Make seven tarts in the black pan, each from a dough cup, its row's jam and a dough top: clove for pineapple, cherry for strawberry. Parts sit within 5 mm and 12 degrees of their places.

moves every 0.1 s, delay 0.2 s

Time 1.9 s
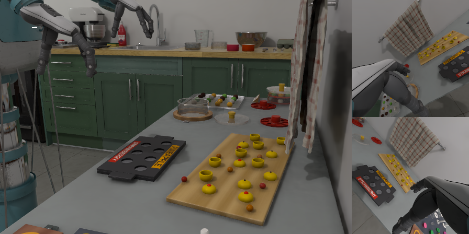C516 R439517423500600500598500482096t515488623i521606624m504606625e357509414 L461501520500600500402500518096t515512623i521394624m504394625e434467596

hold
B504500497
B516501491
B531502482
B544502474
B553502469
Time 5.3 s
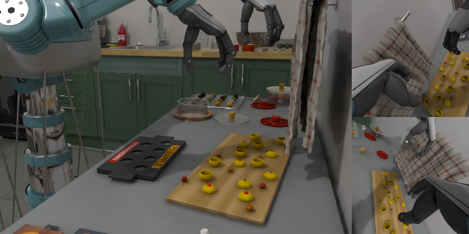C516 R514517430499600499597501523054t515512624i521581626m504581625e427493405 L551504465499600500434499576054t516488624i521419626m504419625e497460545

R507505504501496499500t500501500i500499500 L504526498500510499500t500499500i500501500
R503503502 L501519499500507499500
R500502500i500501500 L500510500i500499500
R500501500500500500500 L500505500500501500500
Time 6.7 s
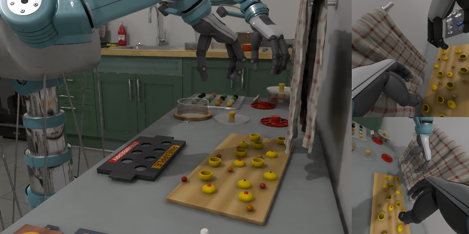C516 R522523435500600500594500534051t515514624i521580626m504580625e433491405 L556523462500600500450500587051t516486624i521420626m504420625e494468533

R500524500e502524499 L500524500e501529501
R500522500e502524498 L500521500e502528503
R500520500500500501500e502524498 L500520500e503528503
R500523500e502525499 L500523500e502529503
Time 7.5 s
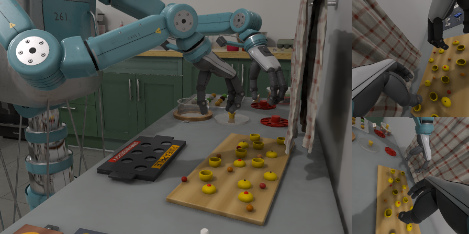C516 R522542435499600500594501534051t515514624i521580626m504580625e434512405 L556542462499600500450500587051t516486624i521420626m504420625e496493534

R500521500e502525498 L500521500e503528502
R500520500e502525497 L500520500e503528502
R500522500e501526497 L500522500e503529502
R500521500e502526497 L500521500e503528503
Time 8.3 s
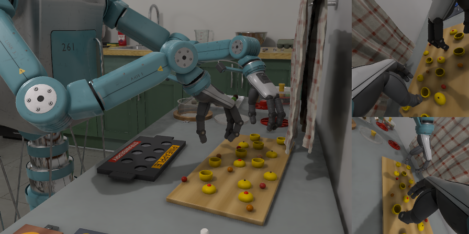C516 R522560435499600500594501534051t515514624i521580626m504580625e435533403 L556560462499600500450500587051t516486624i521420626m504420625e498517536

L500503500500500499500e501511500
hold
L499500500
hold
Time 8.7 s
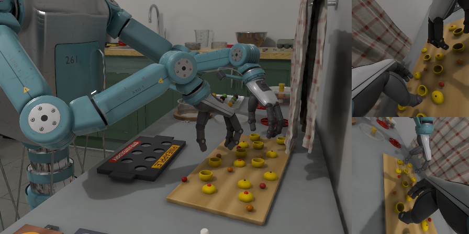C516 R522564435500600500594500534051t515514624i521580626m504580625e436540401 L557564462499600500450500587051t516486624i521420626m504420625e499525537

hold
hold
R499510500t500505500i500495500m500495500 L497504501
R499519500 L495506501
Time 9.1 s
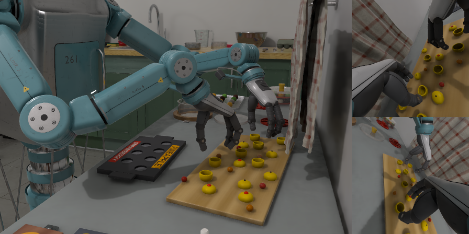C516 R522564435500600500594500534051t515514624i521580626m504580625e436540402 L556564462500600500450500587051t516486624i521420626m504420625e499525537

R499522500i500495500m500495500 L496505501
R499518500t500504500i500494500m500495500 L498502500
R500512500t500504500i500494500m500495500
R500508500i500494500m500495500
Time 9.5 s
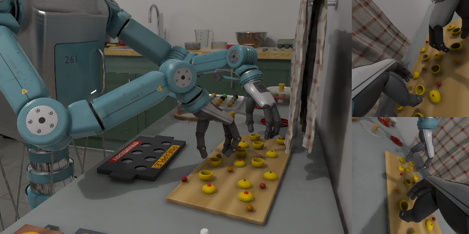C516 R521570435500600500594500534042t515518624i521575626m504575625e434542402 L555565462500600500450500587051t516486624i521420626m504420625e498527538

Rt500504500i500494500m500495500
Rt500504500i500494500m500495500
Rt499504500i500494500m500495500
Rt499504500i500494500m500495500
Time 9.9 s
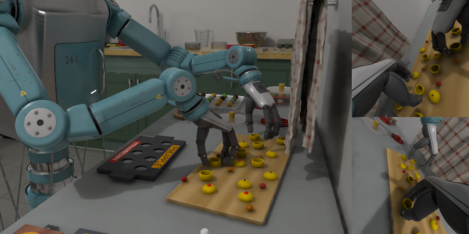C516 R521574435500600500594500534031t516522624i521568626m504569625e433543403 L555566462500600500450500587051t516486624i521420626m504420625e498527538

Rt500499500i500499500m500495500
Rt500501500i500498499m499500500
Rt501504499i500497499m500501500
Rt500505499
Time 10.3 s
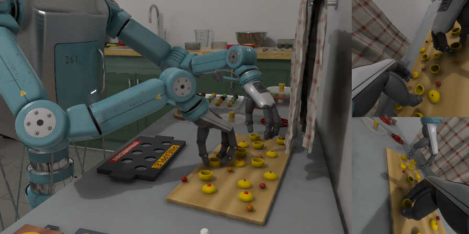C516 R521574435500600500594500534024t515524625i521563626m504564625e433543403 L555566462500600500450500587051t516486624i521420626m504420625e498527538

R500497500m500500499
R499493500i500497499
R494488501500499500500m500499500
R487486503
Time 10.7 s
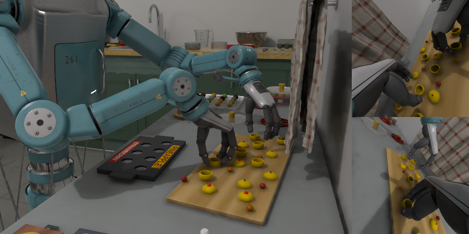C516 R521573435500600500594500534024t515525624i521563626m504565625e433543403 L555566462500600500450500587051t516486624i521420626m504420625e498527538

R477488507500498500500
R468492509500498500500
R460497511500498501500
R456499512500498501500
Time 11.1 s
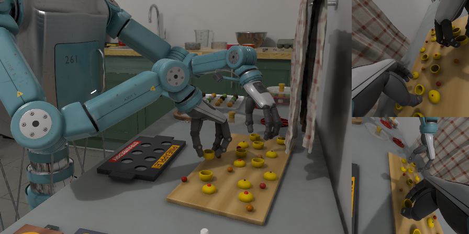C516 R516568436500600500594500535023t515525624i521563625m504564625e431543401 L555566462500600500450500587051t516486624i521420626m504420625e498527538

R454500513500497501500
R454501513500497500500
R458503512500497500500
R464506510500498501500
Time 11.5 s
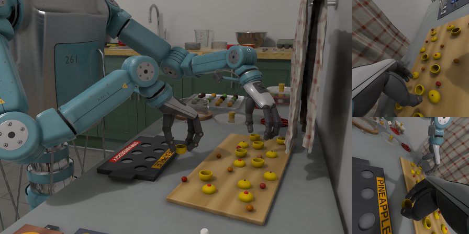C516 R498567441500600500592500538023t515525624i521562625m504564625e419548398 L555566462500600500450500587051t516486624i521420626m504420625e498527538

R474510507500498501500
R483513505
R491513502500499501500
R497511501
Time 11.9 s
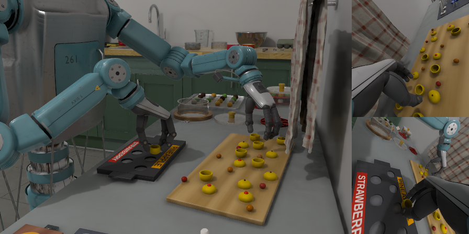C516 R483569445500600500591500541023t515525624i521562625m504564625e407550397 L555566462500600500450500587051t516486624i521420626m504420625e498527538

R500507500
R500504500
R500502500
hold
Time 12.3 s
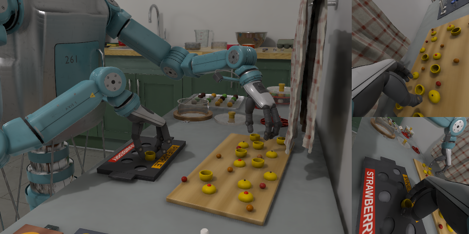C516 R481574445499600500591501542023t515525624i521562625m504564625e404551397 L555566462500600500450500587051t516486624i521420626m504420625e498527538

hold
hold
R500500500500500499500t501502500i500499500 L500508500501500501500t500495500i500505500m500505500
Rt501500500i500500501 L500516500
Rt500499500i500501500m500501500 L500518500i500505500m500505500
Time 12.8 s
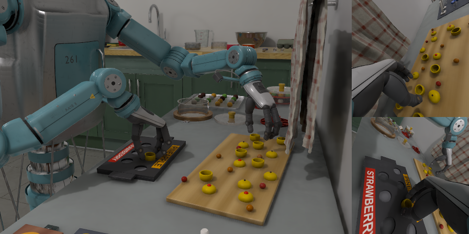C516 R481574445499600500591501542023t515525624i521562625m504564625e404551397 L555566462500600500450500587051t516486624i521420626m504420625e498527538

Rt500498500i500502500m500502500 L500514500t499496500i500506500m500505500
Rt500498500i500503499m500503500 L500509500t499496500i500506500m500505500
Rt500497500i500503500m500504500 L500506500i500506500m500505500
R500497500t500492500i500512500m500510500 Lt500496500i500506500m500505500
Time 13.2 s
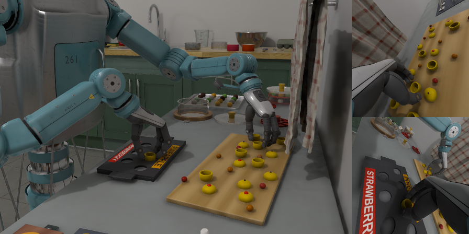C516 R481574446500600500591500542025t515524624i521564626m504565625e403551397 L555572462499600501450499587040t516481624i521426626m504426625e497528537

R501492500t500489500i500515500m500513500 Lt500496500i500506500m500505500
R505484498t500492500i500512500 L500500500t500496500i500506500m500505500
R511479496501499500500t500497500 Lt500496500i500506500m500505500
R523482492 Lt500501500i500501500m500505500
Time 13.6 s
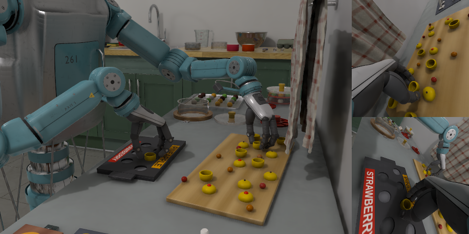C516 R481573445500600500591500542042t515517624i521574626m504574625e404551396 L555573462499600501450499587028t515476624i521434626m504433625e497529537

R534489487500499500500 Lm500505500
R540495486500498500500 Lm500503500
R542498486 Lt501494499i500505499m500500499
R542500487500499500500 L500496500
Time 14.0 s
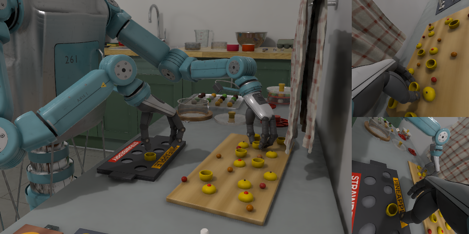C516 R490566442500600500590500543051t515514624i521580626m504580625e414548396 L555573462499600501450499587025t515477625i521436626m504438626e497529537

R542500489500499500500 L500491500t500494499
R542500490500498499500 L497485501500501500500i500503499
R543500492 L490481501500502500500
R543500494500499499500 L476483502500503500500t500496500
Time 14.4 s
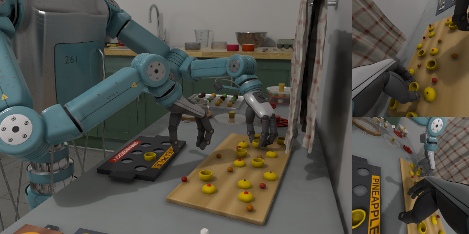C516 R507566437499600501589500545051t515514624i521580626m504580625e426544396 L555572462499600501450499587023t515476624i521437626m504438625e497528537

R543500495499499500500e533479508 L463489504500504500500
R543500496499498500500e533474506 L453495505500504500500
R543499496e532473510 L448498505500505501500
R540500497500499499500 L445500506500505501500
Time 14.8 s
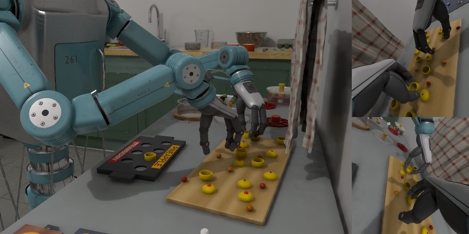C516 R525566434499600500588500547051t515514624i521580626m504580625e440536400 L546565463500600501454499589023t515475625i521437626m504437625e496530543

R535500499500499499500 L445500506500505501500
R527500500500499499500 L445500506500504501500
R519500499 L446500506500504501500
R510500499 L445500505500505500500
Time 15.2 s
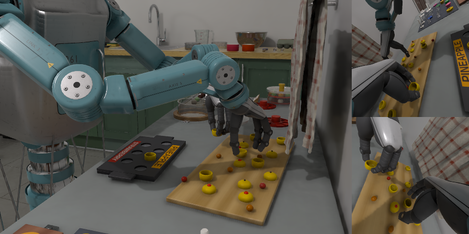C516 R542566433499600500587500549051t515514624i521580626m504580625e453525406 L523565465500600500460500592023t515475625i521437626m504437625e489537552

L445500505500505500500
L446500506500505501500
L447501506500505501500
L451504505500505501500
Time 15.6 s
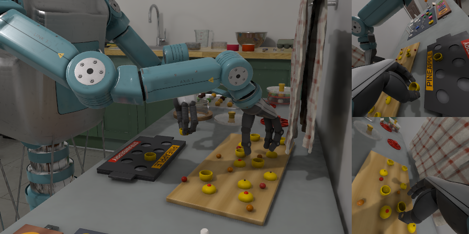C516 R547565433500600500587500550051t515514624i521580626m504580625e457521409 L500565468500600500466500594023t515475625i521437626m504437625e482542557

L458508504501504500500
L470514502501503500500
L482517502500503501500
L492516501500502501500
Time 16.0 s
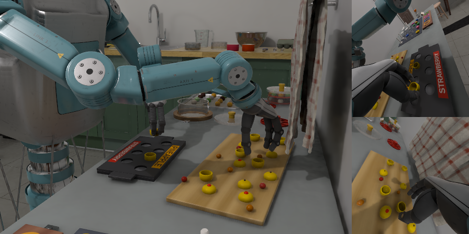C516 R547565433500600500587500550051t515514624i521580626m504580625e457521409 L480566470500600500472500596023t515475625i521437626m504437625e475546560

L497513501
L500509500
L501506500
hold
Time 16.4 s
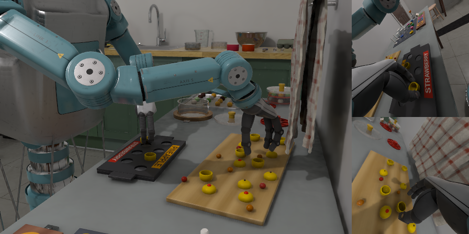C516 R547565433500600500587500550051t515514624i521580626m504580625e457521409 L475572470499600500475499597023t515475625i521437626m504437625e471548562

hold
hold
R500508500t500507500i500495500m500495500 Lt501498500i500502500
R501516500 Lt500499500i500501500
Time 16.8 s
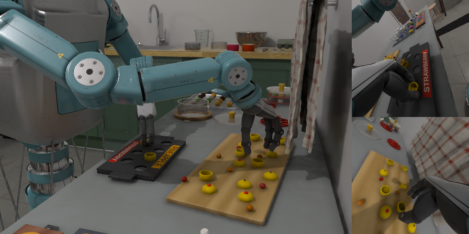C516 R547565433500600500587500550051t515514624i521580626m504580625e457521409 L475574470499600501475499597023t515475625i521437626m504437625e470548562

R500518501i500495500m500495500 Lt500501500i500499500m500499500
R500515500t500505500i500494500m500495500 Lt500502500i500498500m500498500
R500510500t500504500i500494500m500495500 Lt500503500i500497500m500497500
R500506500t500504500i500494500m500495500 L500499500t500503500i500497500m500496500
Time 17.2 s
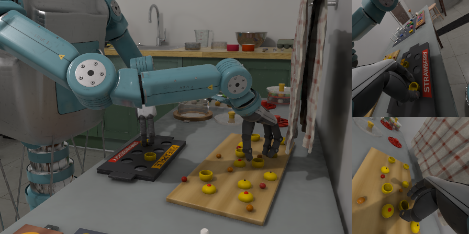C516 R547570433500600500587500550040t515520624i521575626m504575625e457522411 L475574470499600501475499597024t515476625i521437626m504437625e470548562

Rt500504500i500494500m500495500 L500496500t500507499i500490499m500490500
R500501500t500504500i500494500m500495500 L501492500t500510499i500486499m500486500
Rt500505500i500494500m500495500 L505485500500499499500t500507499
Rt500505500i500494500m500495500 L512480500500498499500
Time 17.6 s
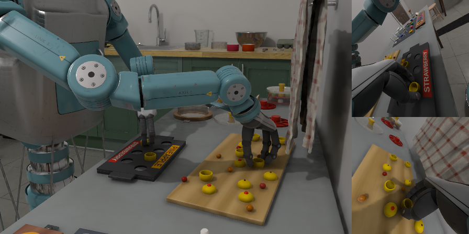C516 R547573433500600500587500550029t515524625i521568626m504569625e457522411 L475573470499600501475499597033t515480625i521432626m504432625e471548562

Rt500500499i500499500m500495500 L526482500500496500500
Rt500503499i499497499m500499499 L538489500500495500500t501500500
Rm500501499 L544496500500495500500
L545499500500494500500
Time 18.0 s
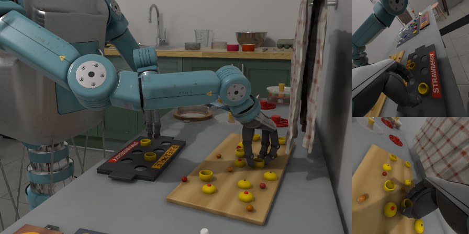C516 R547573433500600500587500550024t515526625i522564626m504565626e457522412 L479567470500600500473500596051t514487624i522421625m504421625e475546560

R500496500 L546500500500494500500
R499491500 L546500500500495500500
R496483499 L545500500500495500500
R491479499 L545500500499494499500
